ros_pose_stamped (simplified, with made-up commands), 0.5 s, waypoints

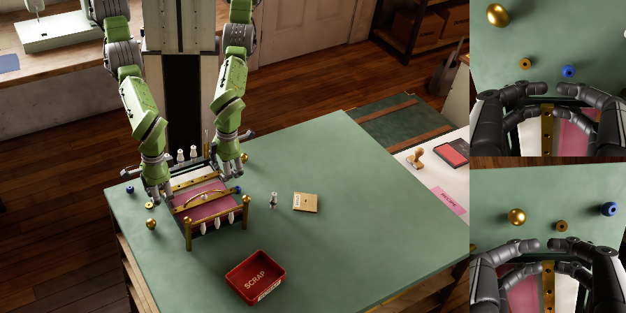R 536 -46 60, 0 1 -100, -90 -43 -1, 7, tips 18 -16 128, 18 7 127, -18 15 130, -18 -15 130. L 442 149 60, 0 0 -100, 90 43 0, 9, tips 18 17 128, 18 -8 127, -18 -15 130, -18 15 130. Base. Camera 1485 97 1117, -72 5 -69, 4 100 3
right_pose: {position: {x: 0.5360, y: -0.0457, z: 0.0598}, orientation: {x: -0.845, y: 0.535, z: 0.000, w: 0.004}}
right_gripper: {position: 0.0074}
right_thumb: {thumb_x: 0.0181, thumb_y: -0.0161, thumb_z: 0.1277}
right_index: {index_x: 0.0184, index_y: 0.0073, index_z: 0.1267}
right_middle: {middle_x: -0.0184, middle_y: 0.0147, middle_z: 0.1300}
right_ring: {ring_x: -0.0184, ring_y: -0.0147, ring_z: 0.1298}
left_pose: {position: {x: 0.4422, y: 0.1489, z: 0.0596}, orientation: {x: -0.535, y: -0.845, z: 0.000, w: 0.002}}
left_gripper: {position: 0.0090}
left_thumb: {thumb_x: 0.0182, thumb_y: 0.0171, thumb_z: 0.1278}
left_index: {index_x: 0.0184, index_y: -0.0080, index_z: 0.1267}
left_middle: {middle_x: -0.0184, middle_y: -0.0148, middle_z: 0.1299}
left_ring: {ring_x: -0.0184, ring_y: 0.0145, ring_z: 0.1300}
base: {forward: 0.0000, left: 0.0000, turn_left: 0.000}

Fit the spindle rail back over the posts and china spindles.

right_pose: {position: {x: 0.5363, y: -0.0462, z: 0.1026}, orientation: {x: -0.845, y: 0.535, z: 0.000, w: 0.004}}
right_gripper: {position: 0.0072}
right_index: {index_x: 0.0184, index_y: 0.0077, index_z: 0.1270}
right_middle: {middle_x: -0.0184, middle_y: 0.0066, middle_z: 0.1260}
right_ring: {ring_x: -0.0184, ring_y: -0.0073, ring_z: 0.1261}
left_pose: {position: {x: 0.4429, y: 0.1487, z: 0.1019}, orientation: {x: -0.535, y: -0.845, z: -0.002, w: 0.005}}
left_gripper: {position: 0.0095}
left_thumb: {thumb_x: 0.0182, thumb_y: 0.0179, thumb_z: 0.1282}
left_index: {index_x: 0.0184, index_y: -0.0084, index_z: 0.1266}
left_middle: {middle_x: -0.0184, middle_y: -0.0072, middle_z: 0.1264}
left_ring: {ring_x: -0.0184, ring_y: 0.0076, ring_z: 0.1266}
base: {forward: 0.0002, left: 0.0008, turn_left: -0.001}
